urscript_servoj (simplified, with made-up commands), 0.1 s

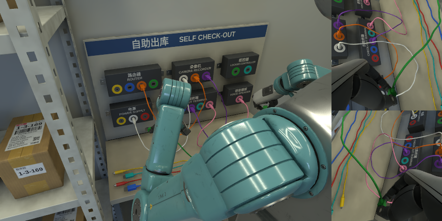R joints 59 45 -59 139 32 -104 11, 430 -206 186, 25 -55 -79, 69 68 -25, 3, tips 15 35 124, 15 61 126, 6 46 62. L joints 31 19 -16 135 14 -111 -37, 465 237 199, 32 52 -79, -65 73 21, 3, tips 14 -35 125, 15 -60 127, 6 -45 63. Torso joints 284. Base. Camera -62 400 625, 78 -30 -54, -38 -93 -2
right: servoj([1.0222, 0.7819, -1.0301, 2.4229, 0.5623, -1.8065, 0.1944])
right: rq_move(246)
right: set_thumb([0.015, 0.035, 0.124])
right: set_index([0.015, 0.061, 0.126])
right: set_middle([0.006, 0.046, 0.062])
left: servoj([0.5411, 0.3283, -0.2735, 2.3505, 0.2527, -1.9378, -0.6411])
left: rq_move(247)
left: set_thumb([0.014, -0.035, 0.125])
left: set_index([0.015, -0.060, 0.127])
left: set_middle([0.006, -0.045, 0.063])
set_torso([0.284])
set_base([0.000, 0.000, 0.0000])

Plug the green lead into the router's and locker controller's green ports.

right: servoj([1.0796, 0.7926, -0.9802, 2.4430, 0.6750, -1.7659, 0.0939])
right: rq_move(255)
right: set_thumb([0.016, 0.045, 0.121])
right: set_index([0.017, 0.050, 0.123])
left: servoj([0.6161, 0.3571, -0.2586, 2.3577, 0.4239, -1.9557, -0.6894])
left: rq_move(255)
left: set_thumb([0.016, -0.048, 0.121])
left: set_index([0.017, -0.046, 0.123])
